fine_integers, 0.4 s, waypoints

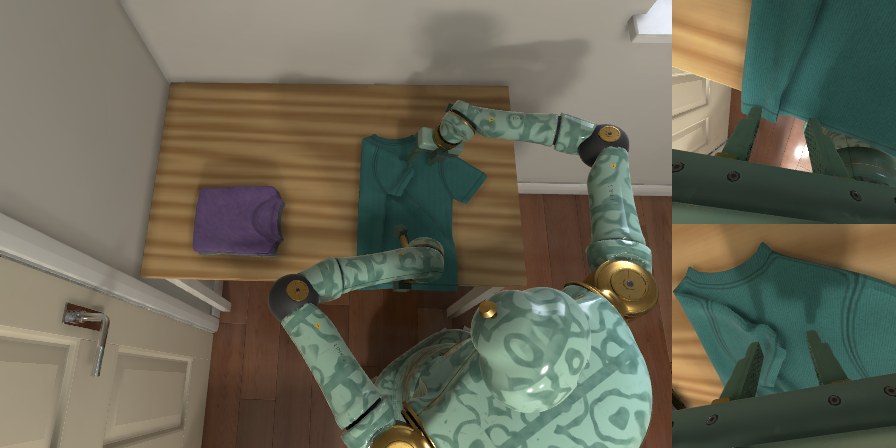R 586 -230 849, 18 26 -95, -55 -77 -32, 48. L 377 33 846, 18 25 -95, -54 -78 -31, 48. Base. Camera 224 242 2015, 27 -15 -95, -55 -83 -3
58605,-22966,84875,-26980,8560,-1347,4813,37698,3280,84648,-27034,8530,-1433,4821,0,0,0

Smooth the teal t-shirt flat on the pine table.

57944,-23821,86343,-27211,8642,-1224,4813,37144,2350,86132,-27253,8604,-1327,4821,-1,3,-1
